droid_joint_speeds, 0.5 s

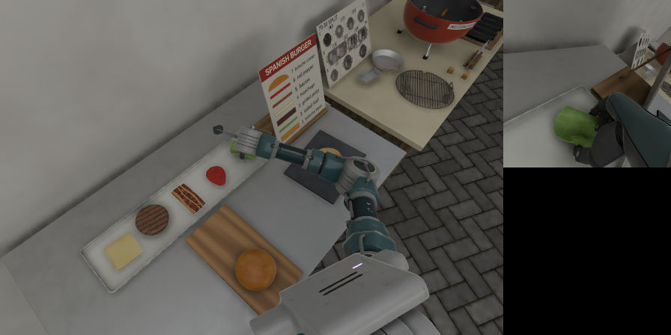R joints 53 53 -56 91 32 -87 94, 615 -350 19, 13 7 -99, 50 -87 0, 27, tips 15 18 124, 14 77 126, 6 44 74, -10 40 66, -22 39 59. Torso joints 677. Base. Camera 127 94 878, 40 -40 -83, -66 -75 4

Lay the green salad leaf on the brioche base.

[0.00, 0.00, 0.00, 0.00, 0.00, 0.00, 0.00, 0.99, 0.000, 0.027, 0.001, 0.002, -0.019, 0.000, 0.000, 0.000, 0.000, 0.000, 0.000, 0.000, 0.000, 0.000, 0.000, 0.000, 0.000, 0.000, 0.000]
